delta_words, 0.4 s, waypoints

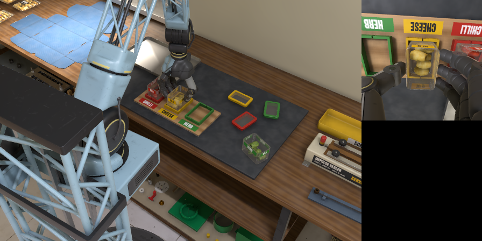R -10 1039 1204, -1 100 1, -79 -1 61, 52, tips 0 -38 176, 30 37 178, 0 37 178, -30 36 178. Base. Camera 1119, 0 70 71, 100 0 0

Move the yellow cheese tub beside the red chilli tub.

R right 1 down 2 near 1 tipaway 0 open 2t500499500i500501500m500501500r500501501 B500500500
